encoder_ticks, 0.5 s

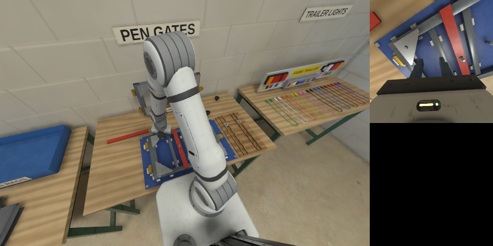R joints -18 30 129 -1 22 41, 444 120 96, 0 -1 -100, -38 -93 0, 41. Torso joints 598. Base. Camera -4 126 776, 60 -20 -78, -31 -95 0
1847,2385,3513,2038,2293,2510,41,598,0,0,2048

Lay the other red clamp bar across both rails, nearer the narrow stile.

1740,2494,3270,2051,2425,2955,41,599,0,0,2048
